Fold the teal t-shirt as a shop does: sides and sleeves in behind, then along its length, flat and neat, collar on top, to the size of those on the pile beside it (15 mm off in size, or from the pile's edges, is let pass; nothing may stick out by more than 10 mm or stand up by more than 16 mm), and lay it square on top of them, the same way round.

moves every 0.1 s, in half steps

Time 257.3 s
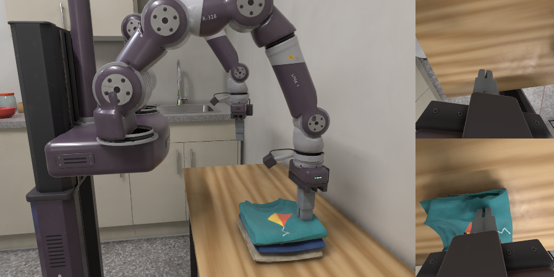C514 R557588411500600500514500401004e520471410 L528563506504600500478501402002e481453504

R496542497
R496528500
R496514500
hold
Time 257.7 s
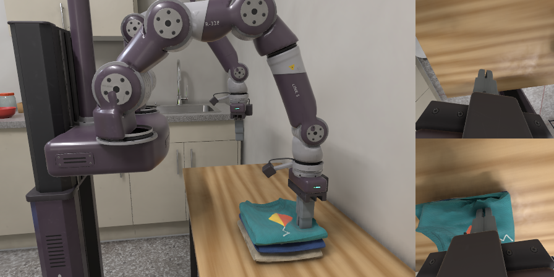C514 R557592411501600500514500401004e522475410 L528563506504600500478501402002e481452504

R496512500
hold
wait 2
R496498500
R496482498
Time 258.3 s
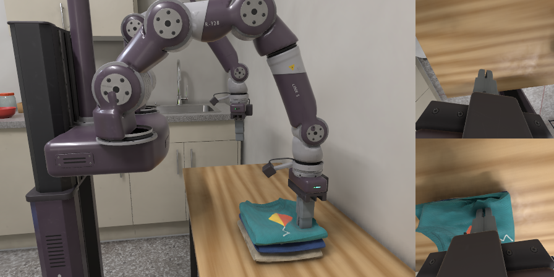C514 R557592411500600500514500401004e522474410 L528563506504600500478501402002e481453504

R496462498
R496446497
R494440485
R493446473
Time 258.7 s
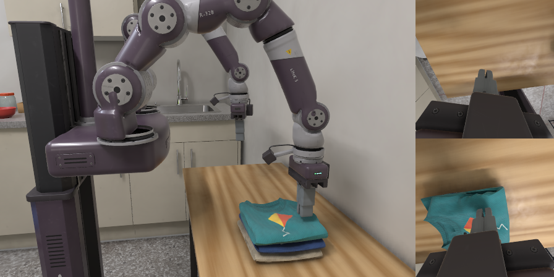C514 R556583409501600500514500401004e518467409 L528563506504600500478501402002e481453504

R492462467
R492476471
R494488483
hold
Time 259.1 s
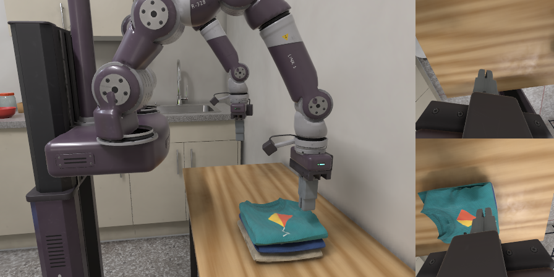C514 R555577404500600500514500401004e515463406 L528563506504600500478501402002e481453504

hold
hold
hold
R497494488500500500526
R495488474
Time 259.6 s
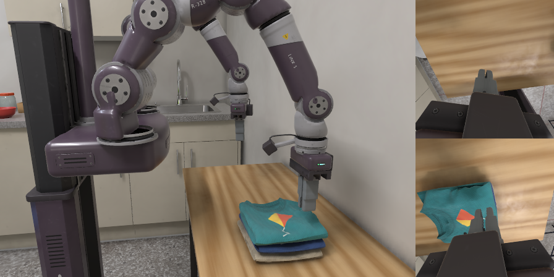C514 R555577403500600500514500401025e515463405 L528563506504600500478501402002e481453504

R492484455
R489480441
R488478435
R488476435
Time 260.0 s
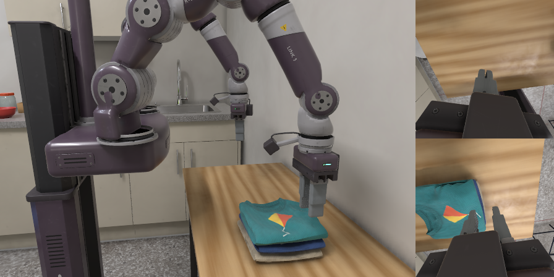C514 R553573392500600501514500401030e512460399 L528563506504600500478501402002e481453504

R488476435
R488478437
R490482449
R494488465
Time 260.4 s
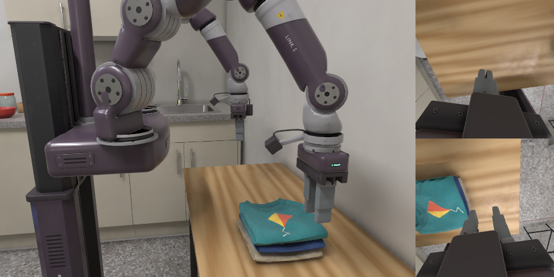C514 R551569379501600501514501401030e509458392 L528563506504600500478501402002e481453504

R496492482
hold
R498498500
hold
hold
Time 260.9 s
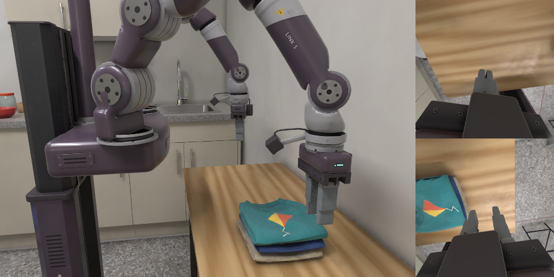C514 R551568377500600500514500401030e508458391 L528563506504600500478501402002e481453504

hold
R498498502
hold
R498498502
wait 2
R488492499500500500540 L488494501500498500540
R475484497500500500540 L478490503500496500540
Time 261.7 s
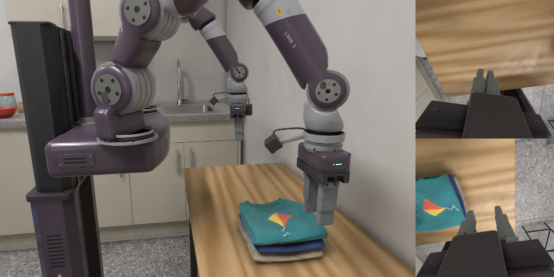C514 R550567377500600500514500401054e508457391 L527562506503600500479501402023e480452504

R457474495500500500540 L464482504500492502540
R445468493498500500525 L452476504500490502540
R440464491 L448474504500490502540
R440462489 L448474504498492502518
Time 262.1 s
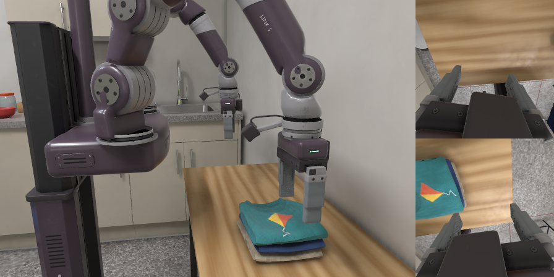C514 R539561375501600500514499401094e500451392 L518558507503600501486501401094e473448504

R442464489 L450476504498490502500
R442466491500500502500 L450476504500490502500
R440464491 L450474504500490504500
R442464491 L450474504498490504500
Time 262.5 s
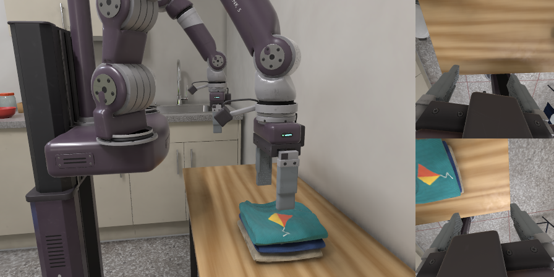C514 R527554373501600500514500401094e489444393 L508553507501600500493500400094e462444504

R453472492 L460480505
R465480494 L472486503500496502500
R482490498 L486494502
L496498500
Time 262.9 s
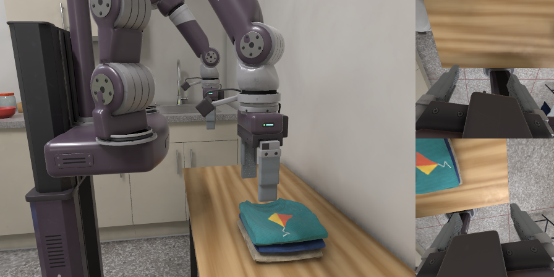C514 R521551372500600500514500401094e482441394 L503550508501600500496500400094e456442504

R500498500
R500498500
hold
hold
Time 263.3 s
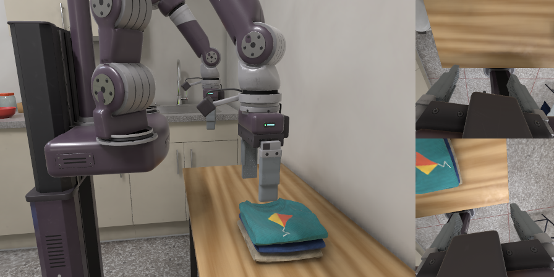C514 R521551372500600500514500401094e482441394 L503550508500600500496500400094e456442504

hold
hold
hold
hold
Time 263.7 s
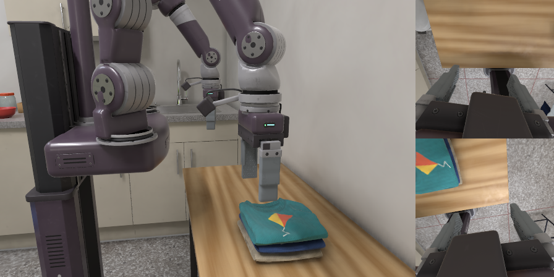C514 R521551372500600500514500401094e482441394 L503550508500600500496500400094e456442504

hold
hold
hold
hold
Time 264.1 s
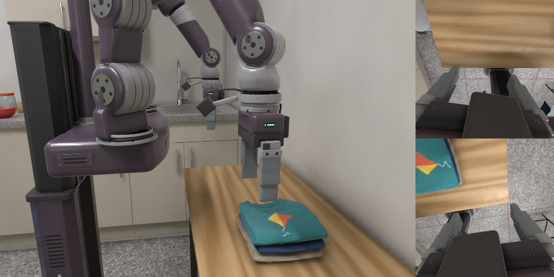C514 R521551372500600500514500401094e482441394 L503550508500600500496500400094e456442504

done
